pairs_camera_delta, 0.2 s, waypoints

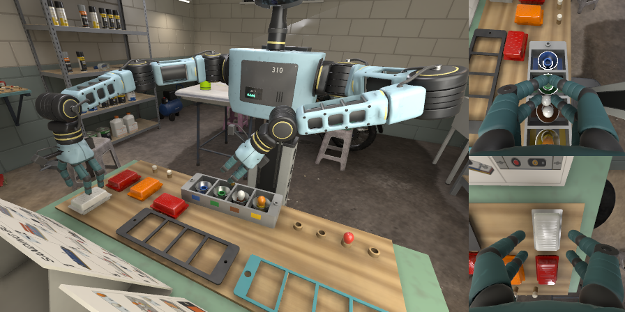R -431 77 633, -4 88 46, -91 -23 36, 63, tips 19 -40 131, 19 40 131, -19 40 131, -19 -40 131. L -16 50 643, -59 58 57, 38 -42 82, 0, tips 19 9 128, 19 -5 127, -19 -15 130, -19 13 130. Base. Camera 464, 4 -88 -47

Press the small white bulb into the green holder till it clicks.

R: position x=+0 y=+0 z=+0 rotation rx=+0.0 ry=+0.0 rz=-0.1 grip=+1 thumb thumb_x=+0 thumb_y=+0 thumb_z=+0 index index_x=+0 index_y=+0 index_z=+0 middle middle_x=+0 middle_y=+0 middle_z=+0 ring ring_x=+0 ring_y=+0 ring_z=+0 | L: position x=-31 y=-2 z=+16 rotation rx=+0.0 ry=-0.5 rz=+0.5 thumb thumb_x=+0 thumb_y=+0 thumb_z=+0 index index_x=+0 index_y=+1 index_z=-1 middle middle_x=+0 middle_y=+12 middle_z=-4 ring ring_x=+0 ring_y=-11 ring_z=-5 | base forward=+0 left=+0 turn_left=+0.0
